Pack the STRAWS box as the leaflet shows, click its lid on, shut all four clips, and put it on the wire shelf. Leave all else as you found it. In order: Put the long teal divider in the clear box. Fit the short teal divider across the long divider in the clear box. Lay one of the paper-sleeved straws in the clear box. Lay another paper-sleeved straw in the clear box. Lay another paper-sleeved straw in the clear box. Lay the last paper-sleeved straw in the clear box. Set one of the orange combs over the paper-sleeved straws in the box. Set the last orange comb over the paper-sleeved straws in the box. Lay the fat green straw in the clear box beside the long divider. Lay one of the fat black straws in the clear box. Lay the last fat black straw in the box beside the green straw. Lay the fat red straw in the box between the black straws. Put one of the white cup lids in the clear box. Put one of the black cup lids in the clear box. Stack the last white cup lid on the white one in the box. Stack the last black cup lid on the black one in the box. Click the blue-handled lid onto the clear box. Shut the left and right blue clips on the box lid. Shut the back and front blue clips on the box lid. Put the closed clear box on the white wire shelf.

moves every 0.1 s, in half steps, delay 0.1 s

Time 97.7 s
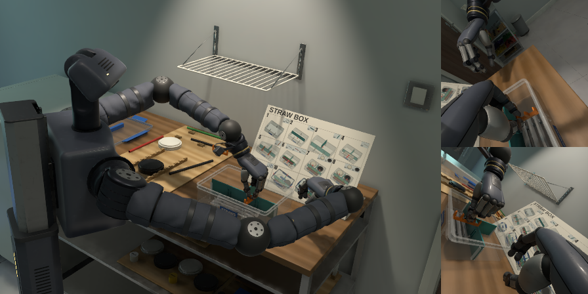C525 R576698577484587547470450581026t515526624i524567625m506567625r490540566l478539559e528677497 L536707594500600501414500551000t515462624i517446625m507455563r490457556l478458550e455642657

hold
hold
hold
hold
L502502500504498504500
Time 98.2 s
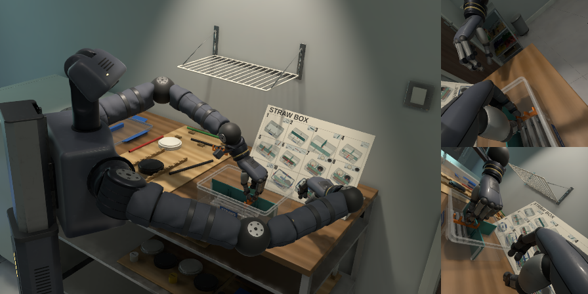C525 R576698577484587547470450581026t515526624i524567625m506567625r490540566l478539559e528677497 L536708594500600501414499550000t515462624i517446625m507455563r490457556l478458550e455642657

L502504500505498509500
L502506498
L500512498
L500514500
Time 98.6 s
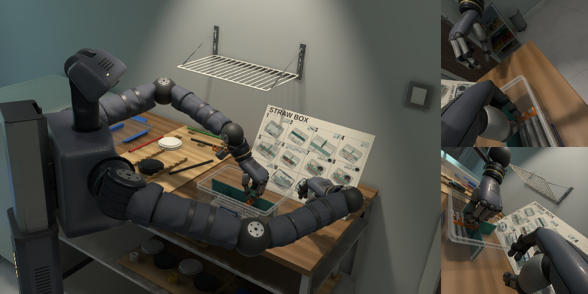C525 R576698577484587547470450581026t515526624i524567625m506567625r490540566l478539559e528677497 L536710594497600503413495550000t515462624i517446625m507455563r490457556l478458550e457642655

L498514500
hold
L500502500
hold
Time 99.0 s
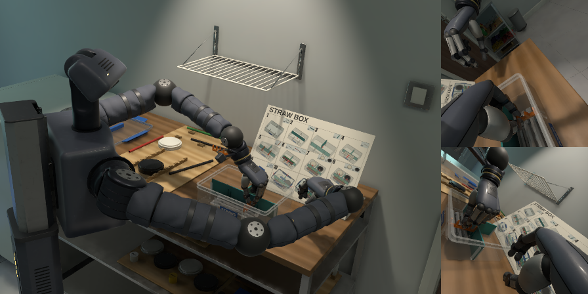C525 R576698577484587547471450581026t515526624i524567625m506567625r490540566l478539559e528677497 L536711594497600503413496550000t515462624i517446625m507455563r490457556l478458550e457643655

hold
L500510500
L500520500
L500526500
L500522500t502492497i501507497
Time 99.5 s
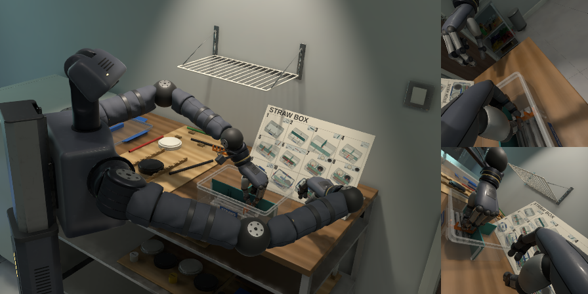C525 R576698577484587547470450581026t515526624i524567625m506567625r490540566l478539559e528677497 L536714594497600503413495550000t515463624i517447625m507455563r490457556l478458550e458645655

L500514500t501497499i500502499
Lt500501500i500499500
Lt500502500i500497500
Lt500503500i500496500
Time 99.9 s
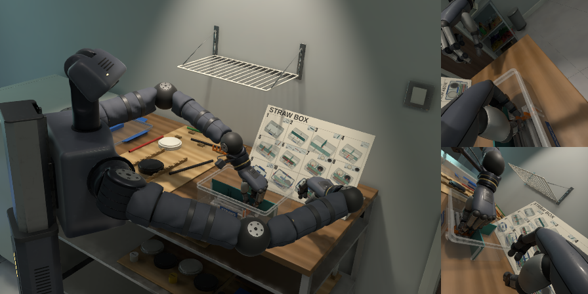C525 R576698577484587547470450581026t515526624i524567625m506567625r490540566l478539559e528677497 L536716594497600503413496550000t515464624i517446625m507455563r490457556l478458550e458646655

Lt500504500i499496500
Lt500505500i499494500m500501505r500500503l500502504
Lt500502500m500501504r500501504l500501503
Lm500501508r500502507l501502506
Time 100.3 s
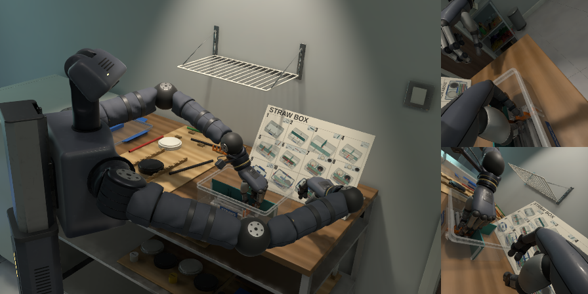C525 R576698577484587547471450581026t515526624i524567625m506567625r490540566l478539559e528677497 L536716594497600503413496550006t515469624i516440625m507456565r490458557l478459552e458646655

Lm499500504r500501504l501501502
Lm499499504r500500504l501502503
Lm500500502r500500502l501501503
Lm500500502r500500502
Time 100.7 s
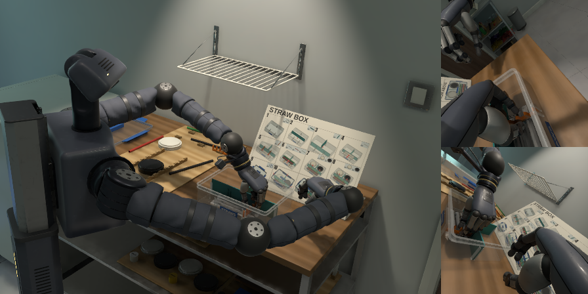C525 R576698577484587547470450581026t515526624i524567625m506567625r490540566l478539559e528677497 L536716594497600503413496550007t515468624i516438625m506456571r490459563l479461556e458646655

Lm500500502r500500502
Lm500500502r500500502
L500496500m500500502l500499501
L498478500r500501501
L498454504500498500500e494472501
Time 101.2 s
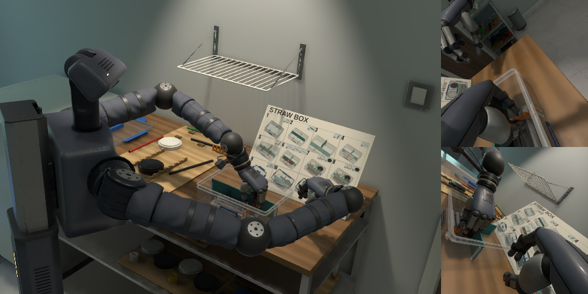C525 R576698577484587547471450581026t515526624i524567625m506567625r490540566l478539559e528677497 L536716594497600503413495550006t515468624i516438625m506456574r490459566l479461559e458645655

L496432516500488498500e483450506
L490424533500476496500
L484440557500468496500
L480466576500466496500
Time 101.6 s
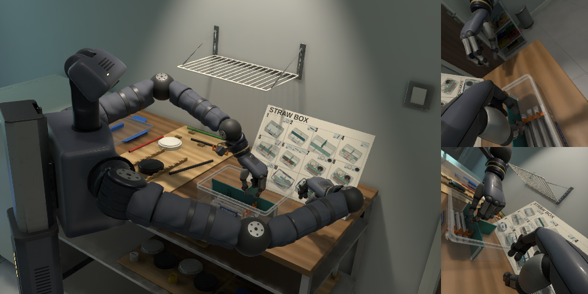C525 R576698577484587547471450581026t515526624i524567625m506567625r490540566l478539559e528677497 L535701599499600503408498539006t515468624i516438625m506456574r490460566l479461559e451635659

L478486592500466496500e448474539
L475496600500466496500
L475498604500468496500
L475500604502468496500
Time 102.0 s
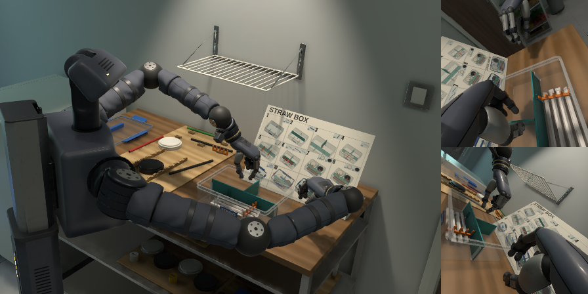C525 R576698577484587547471450581026t515526624i524567625m506567625r490540566l478539559e528677497 L530698620501600503401501513006t515468624i516438625m506456574r490460566l479461559e439632668

L475498604502468496500e444498534
L475500604500468496500e444496530
L475500604500468496500
L475500604502468496500
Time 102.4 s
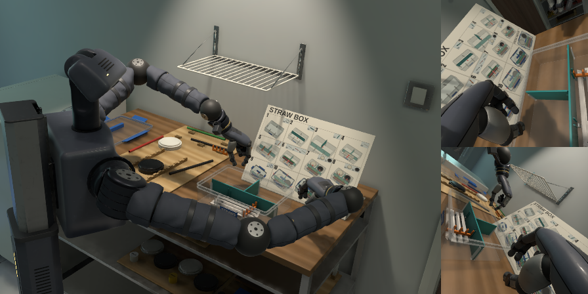C525 R576698577484587547471450581026t515526624i524567625m506567625r490540566l478539559e528677497 L525698643504600504401504489006t515468624i516438625m506456574r490460566l479461559e427632675

L473500604502468496500
L473500604500468496500e454506519
L475500604501468494500e458504516
L477498604503468494500
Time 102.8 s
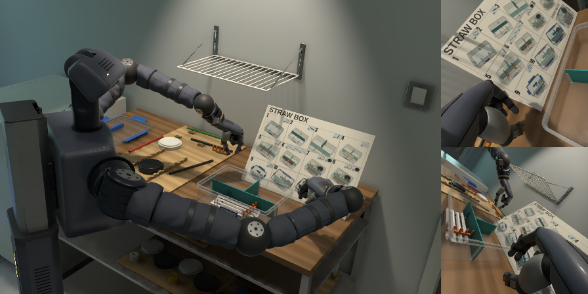C525 R576698577484587547471450581026t515526624i524567625m506567625r490540566l478539559e528677497 L519698669507600506408508462006t515468624i516438625m506456574r490460566l479461559e417634680

L475500604502468496500
L475500604500468496500
L475502602500466496500e477508508
L475506600500466496500e485506504
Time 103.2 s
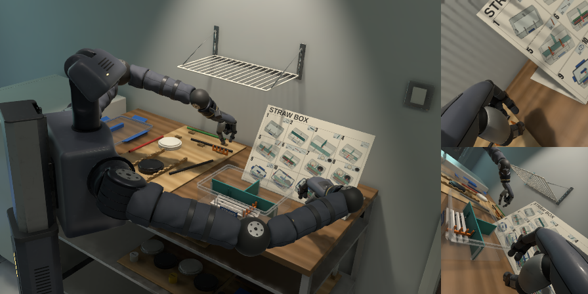C525 R576698577484587547471450581026t515526624i524567625m506567625r490540566l478539559e528677497 L514698689508599508418511444006t515468624i516438625m506456574r490460566l479461559e411637683

L479518586500466498500e498512504
L484534571496466502500e512516501
L491546549491472507500e528514497
L495554532487478511500
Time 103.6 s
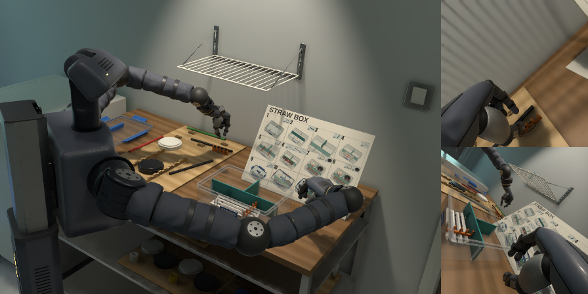C525 R576698577484587547470450581026t515526624i524567625m506567625r490540566l478539559e528677497 L510704707506600507435509424006t515468624i516438625m506456574r490460566l479461559e413640683

L499548514489484509500
L500536504493492505500
L500518500
hold
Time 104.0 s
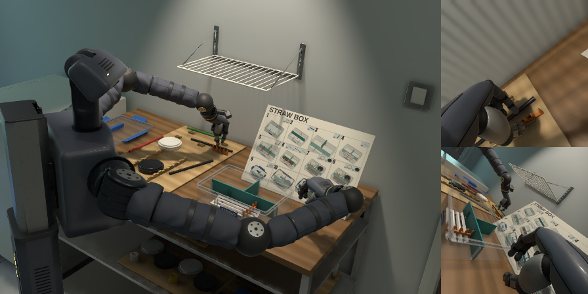C525 R576698577484587547471450582026t515526624i524567625m506567625r490540566l478539559e528677497 L510713710500600500443500418006t515468624i516438625m506456574r490460566l479461559e417643682

hold
hold
hold
L502512500500498500500
L502524500
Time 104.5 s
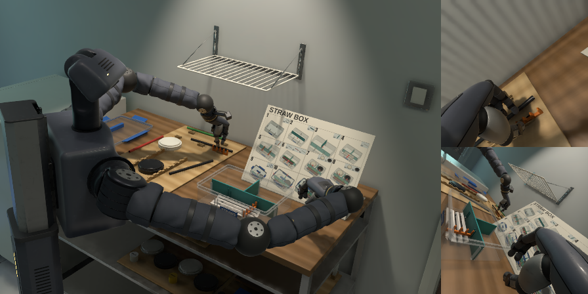C525 R576698577484587547470450581026t515526624i524567625m506567625r490540566l478539559e528677497 L510714709500600500443500418006t515468624i516438625m506456574r490460566l479461559e418643682

L502528500
L502522500
L500512500
hold
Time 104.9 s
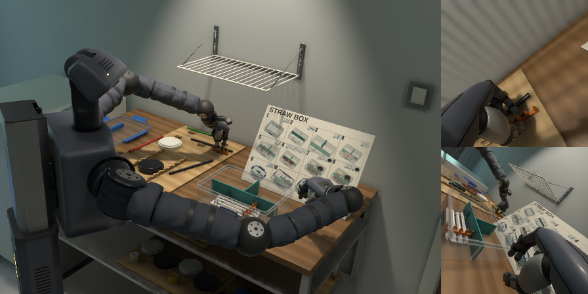C525 R576698577484587547470450581026t515526624i524567625m506567625r490540566l478539559e528677497 L510719710500600500443500418006t515468624i516438625m506456574r490460566l479461559e419646682

hold
Lt500497500i500503500
Lt500496500
Lt500496500i500504500
Lt500496500i500504500
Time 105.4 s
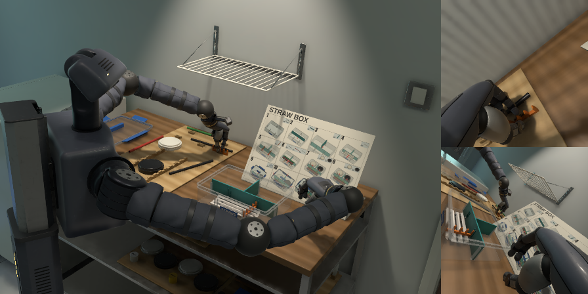C525 R576698577484587547470450581026t515526624i524567625m506567625r490540566l478539559e528677497 L510719710500600500443500418001t515465624i516441625m506456574r490460566l479461559e419646682

Lt500496500i500504500
Li500504500
Lt500496500i501504500
Lt500498499i500503499
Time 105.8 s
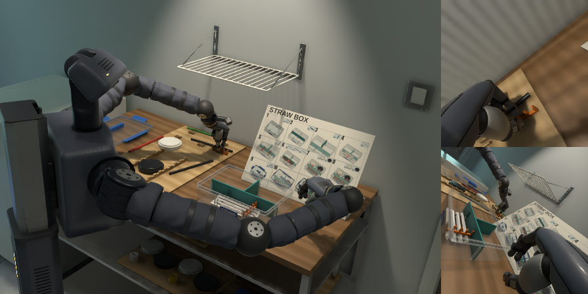C525 R576698577484587547470450581026t515526624i524567625m506567625r490540566l478539559e528677497 L510719710500600500443500418000t515463625i516444626m506456574r490460566l479461559e419646682

Lt500493497i501506497m500500498r500500498l500500498
Lt501489496i502510496m500500497r500500497
Ll501500497
Lm500500497r500500497
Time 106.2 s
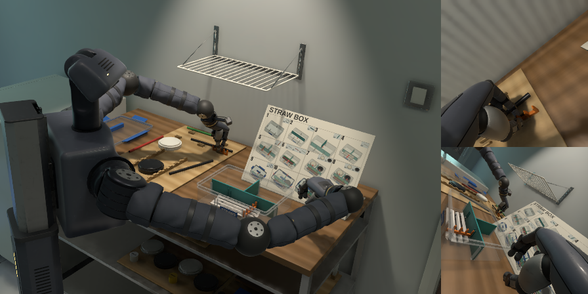C525 R576698577484587547470450581026t515526624i524567625m506567625r490540566l478539559e528677497 L510719710500600500443500418000t515461624i517445625m506456572r490460564l479461557e419646682

Lt501491497i501510496m500500497r500500497l501499498
Lm500500497l500500498
Lm500500497r500500497l500500498
L500498500
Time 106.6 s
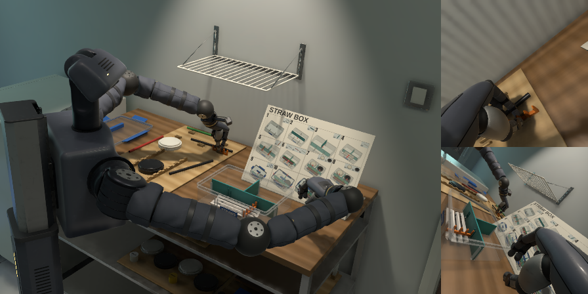C525 R576698577484587547470450581026t515526624i524567625m506567625r490540566l478539559e528677497 L510719710500600500443500418000t515461624i516445625m506456568r490460560l479460554e419646682

L500488500m500500497r500499497l500499498
L500476498502500498500
L498466498506506497500e488480501
L498458496509512493500m500500497r500499498l500499498
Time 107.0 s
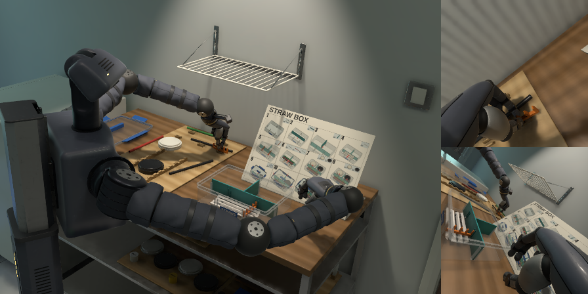C525 R576698577484587547471450581026t515526624i524567625m506567625r490540566l478539559e528677497 L510713709502600503441504420000t515461624i516445625m507456566r490459558l479459553e417643682

L497450492513518487500
L498444486518524486500
L496446477518526486500m500499499r499499499
L498452466515528488500
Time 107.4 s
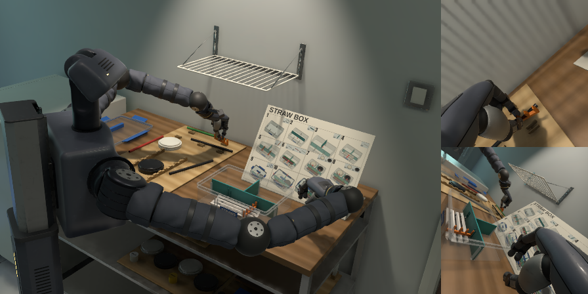C525 R576698577484587547470450581026t515526624i524567625m506567625r490540566l478539559e528677497 L510702706514598514429520433000t515461624i516445625m507455563r490458556l478459551e408640684

L502462448509532495500e470484501
L505468432502536504500
L505480416499536508500
L506492404499536510500
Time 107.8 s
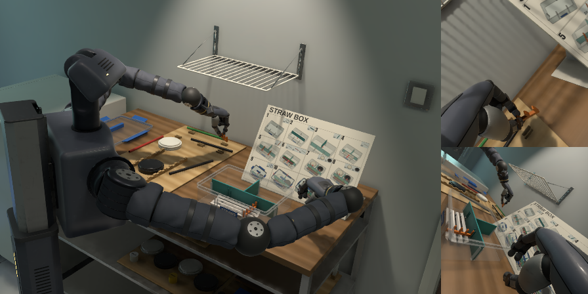C525 R576698577484587547470450581026t515526624i524567625m506567625r490540566l478539559e528677497 L511696692516598513415520451000t515461624i516445625m507455563r490458556l478458551e403637684

L505500398499536510500e511484495
L505500396499536510500e519480492
L505500396497536510500e521482492
L507500396497536510500e527486491
